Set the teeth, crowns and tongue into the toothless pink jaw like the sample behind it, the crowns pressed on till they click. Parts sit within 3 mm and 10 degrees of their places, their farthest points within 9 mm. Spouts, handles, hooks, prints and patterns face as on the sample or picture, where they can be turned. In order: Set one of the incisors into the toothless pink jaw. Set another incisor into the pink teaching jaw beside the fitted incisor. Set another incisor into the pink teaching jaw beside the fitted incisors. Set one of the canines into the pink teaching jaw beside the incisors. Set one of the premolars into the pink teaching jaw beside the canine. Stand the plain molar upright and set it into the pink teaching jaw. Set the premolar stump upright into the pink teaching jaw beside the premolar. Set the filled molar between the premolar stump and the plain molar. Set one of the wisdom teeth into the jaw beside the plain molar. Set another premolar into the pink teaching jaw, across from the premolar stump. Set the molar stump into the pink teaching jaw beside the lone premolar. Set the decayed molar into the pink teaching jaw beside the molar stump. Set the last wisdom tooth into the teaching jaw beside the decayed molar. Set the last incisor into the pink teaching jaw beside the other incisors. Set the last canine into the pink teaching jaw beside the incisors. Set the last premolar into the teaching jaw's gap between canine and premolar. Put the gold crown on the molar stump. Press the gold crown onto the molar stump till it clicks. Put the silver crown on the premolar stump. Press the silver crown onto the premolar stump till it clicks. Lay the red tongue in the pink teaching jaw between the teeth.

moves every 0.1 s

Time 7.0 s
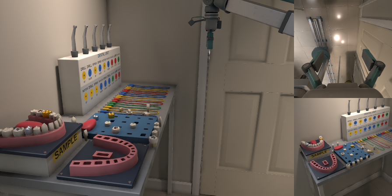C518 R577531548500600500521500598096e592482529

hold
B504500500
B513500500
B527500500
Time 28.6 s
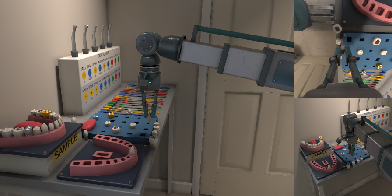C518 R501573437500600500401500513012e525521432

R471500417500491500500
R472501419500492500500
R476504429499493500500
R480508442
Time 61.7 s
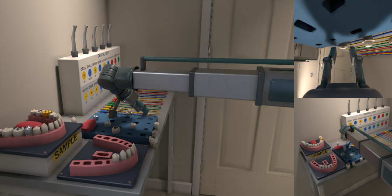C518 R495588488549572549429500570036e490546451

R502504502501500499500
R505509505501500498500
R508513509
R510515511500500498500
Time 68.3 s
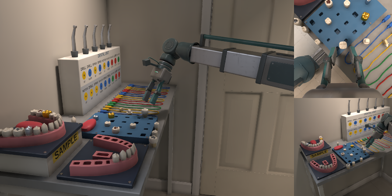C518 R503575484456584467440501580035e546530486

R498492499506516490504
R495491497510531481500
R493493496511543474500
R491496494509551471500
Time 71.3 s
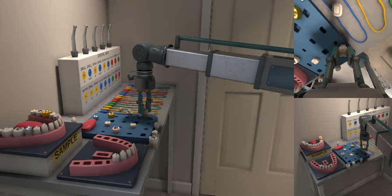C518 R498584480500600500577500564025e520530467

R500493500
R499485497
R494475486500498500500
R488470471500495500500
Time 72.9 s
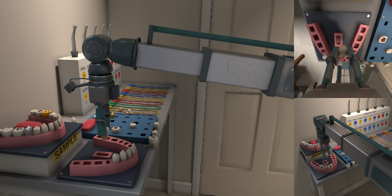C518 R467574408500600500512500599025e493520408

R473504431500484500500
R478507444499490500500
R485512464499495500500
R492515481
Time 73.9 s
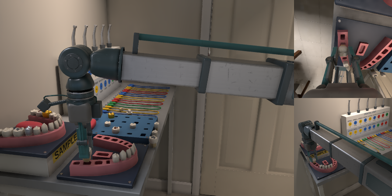C518 R460579390500600500500500600025e484525390

R500507500500500500490
R500512500
R500516500
R500518500
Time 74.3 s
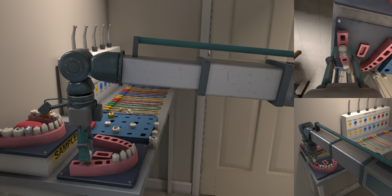C518 R460582390500600500500500600025e484527390

R500518500
R500514500
hold
hold
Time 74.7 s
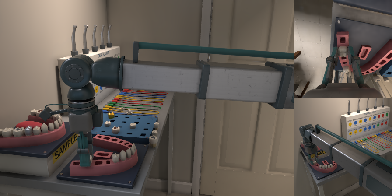C518 R459584390500600500500500600024e484530390

R500504500
R500502500500500500510
R500501500500500500509
hold
hold
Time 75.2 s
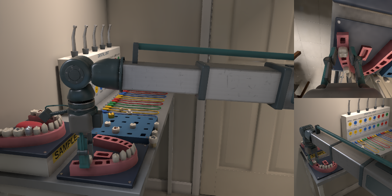C518 R459585390500600500500500600033e484530390

hold
hold
hold
R500492500
R500485501
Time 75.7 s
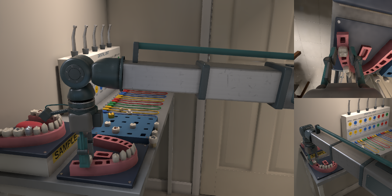C518 R460584390500600500500500600033e484530390

R500477506
R502474514500499500491
R503481531500497500500
R505489548500494500500
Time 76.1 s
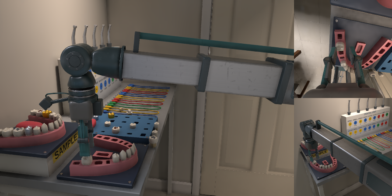C518 R460577393500600500499500600033e485523393

R508497566500490500500
R509501578500486501500
R510501585499481503500
R510502588499478504500
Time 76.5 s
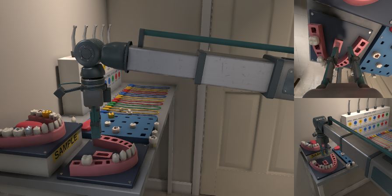C518 R463576416499600499486501599024e488523413

R510502589499477506500
R510502589498476507500
R510501589497476509500
R510501589496476510500
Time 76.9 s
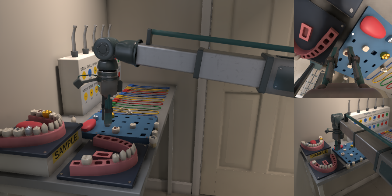C518 R466577444493600496461501592024e494523439

R509501589494476511500
R509502588493476512500
R509501588491476513500
R510501588489476514500
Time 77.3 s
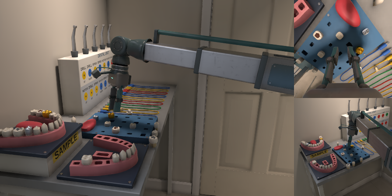C518 R470578471482597485439501579024e501525468

R510501588487476514500
R510501587485477514500
R510501587484478514500
R510501585483479513500
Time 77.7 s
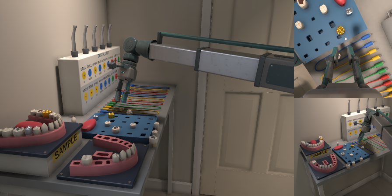C518 R473578499474590465421501561024e507529503

R509502576486483510500
R506505563489488507500
R501515539493492504500
R496524517495495503500
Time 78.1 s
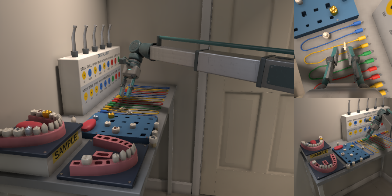C518 R476579520473582449412500547024e509534532

R493527500
R493525492
R496516492
hold
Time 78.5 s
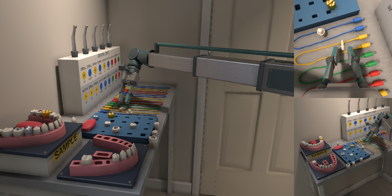C518 R474587520473580446411500545024e507542533

hold
hold
hold
R498505496500500498500
R496509493500500497500
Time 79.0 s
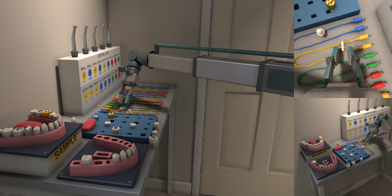C518 R474588519473580446411500545024e507543532

R494514490500500497500
R494516489
R496515491
R497511493
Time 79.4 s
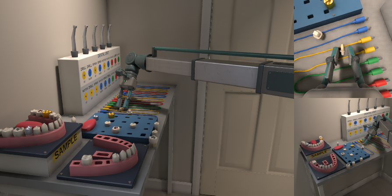C518 R472592516475581446411502545024e504546529

hold
hold
R500501499
R500500499500500500489
hold
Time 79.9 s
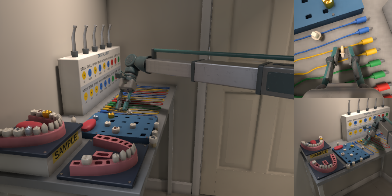C518 R471594515475581446411502545024e504548528

hold
R500500500
hold
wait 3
R500494500
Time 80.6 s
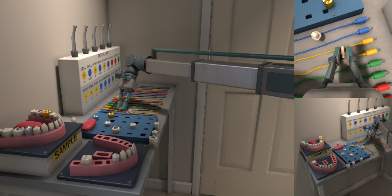C518 R471594515475581446411502545015e504548528

R500486500
R500474500
R501467498501500499500
R509469485510501495500
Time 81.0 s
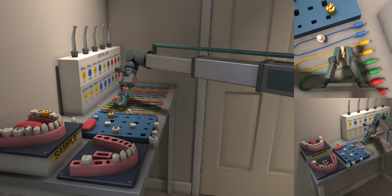C518 R472586515475581447411503545015e504542528

R518477472519501490500
R522486465526502487500
R522493467528501486500
R519497472528501486500
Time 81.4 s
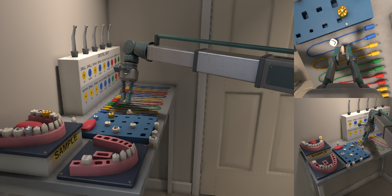C518 R478582505487594470412503547015e505531509

R517499474528501486500
R517499475529501486500
R517499475530501485500
R518500475530501485500
